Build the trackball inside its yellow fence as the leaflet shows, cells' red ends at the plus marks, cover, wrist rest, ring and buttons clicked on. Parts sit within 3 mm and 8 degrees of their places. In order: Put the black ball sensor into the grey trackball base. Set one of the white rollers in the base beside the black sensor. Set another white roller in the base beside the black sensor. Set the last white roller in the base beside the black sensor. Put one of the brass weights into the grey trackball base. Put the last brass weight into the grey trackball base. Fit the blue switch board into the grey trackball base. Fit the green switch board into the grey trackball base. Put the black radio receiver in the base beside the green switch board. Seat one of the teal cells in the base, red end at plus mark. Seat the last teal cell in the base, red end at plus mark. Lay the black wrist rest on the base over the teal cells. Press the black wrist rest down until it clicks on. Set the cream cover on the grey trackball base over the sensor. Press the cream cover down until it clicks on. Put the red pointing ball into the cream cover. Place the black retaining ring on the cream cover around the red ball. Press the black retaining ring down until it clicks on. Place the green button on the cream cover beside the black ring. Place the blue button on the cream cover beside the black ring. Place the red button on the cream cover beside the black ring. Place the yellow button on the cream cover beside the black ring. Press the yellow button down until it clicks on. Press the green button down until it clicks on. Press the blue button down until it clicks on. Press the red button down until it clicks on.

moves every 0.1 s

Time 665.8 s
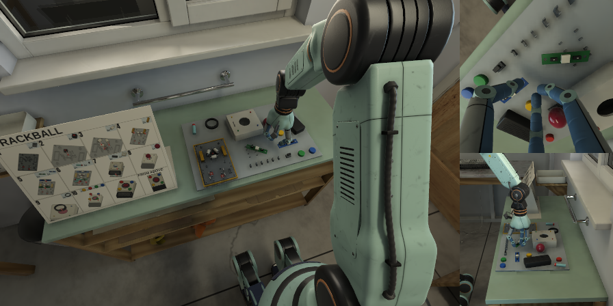C557 R549660376499600500443500582019t500468647i509505647m491505647e550535317 E483557

R534505507500524499500
R521506505500515499500
R510506502500507499500
R503504501
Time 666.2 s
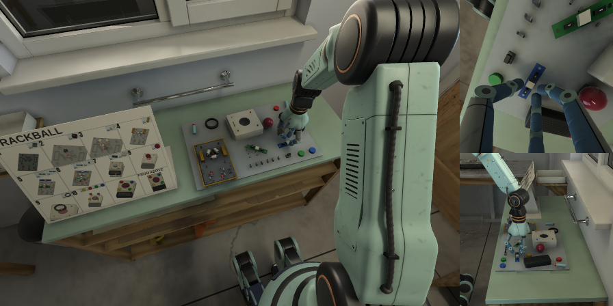C557 R559663378500600500466500594019t500468647i509505647m491505647e554537319 E483557

hold
hold
hold
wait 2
R500501500
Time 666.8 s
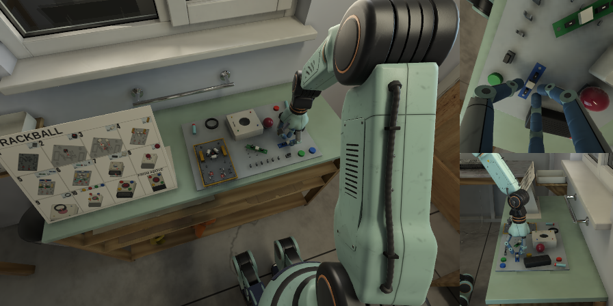C557 R559663379500600500465500594019t500468647i509505647m491505647e554538320 E483557

R500503501
R500507501
R500509500
R500508500
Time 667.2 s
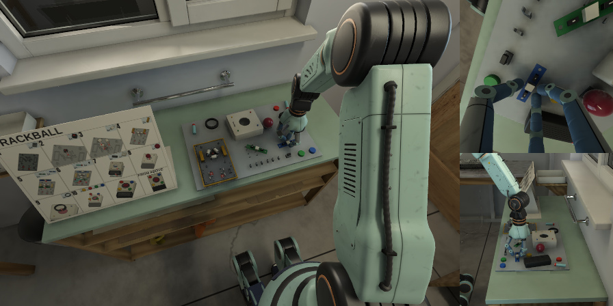C557 R559666379500600500465500594019t500468647i509505647m491505647e554539321 E483557

R500505500
hold
R500501500
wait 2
Rt500506500i495497500m504498500
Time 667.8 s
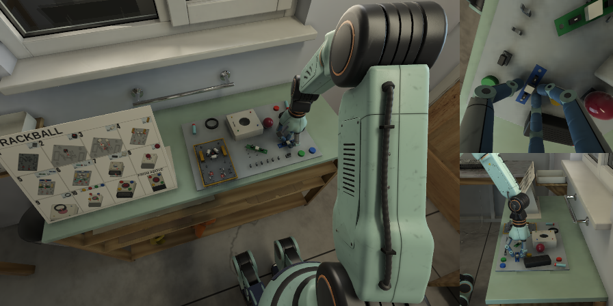C557 R559667379500600500465500594019t500468647i509505647m491505647e554540322 E483557

hold
Rt500506500m505497500
Rt500506499
Rt500506500
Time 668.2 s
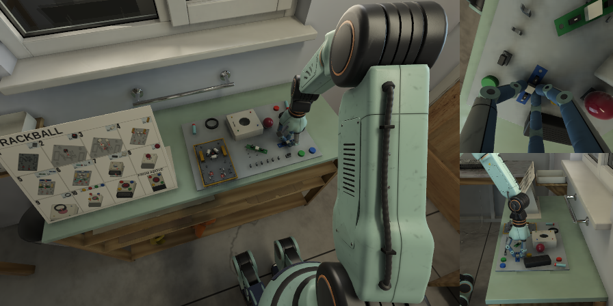C557 R559667379500600500465500594011t500474647i506503648m493503648e554540322 E483557

Rt500502499i495498497m505498497
Rt500505498i491495495m509496495
Ri490495494m510495494
Rt500506498i489495494m510495494
